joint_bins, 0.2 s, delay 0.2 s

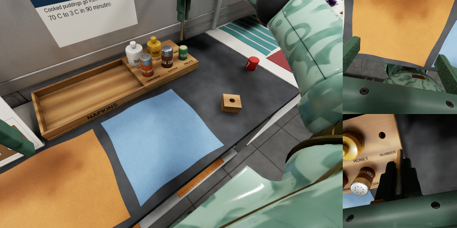R joints 110 41 -69 54 132 -139 64, 651 -398 151, 3 1 -100, 0 -100 -1, 11. L joints 138 41 -94 126 155 -109 120, 389 138 181, 0 0 -100, 0 -100 0, 110. Torso joints 184. Base. Head -34 54. Camera 199 -41 385, 48 -33 -81, -57 -82 0

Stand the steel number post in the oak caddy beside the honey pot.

123 125 129 127 121 135 125 0 128 128 128 128 128 128 128 255 128 128 128 128 128 128
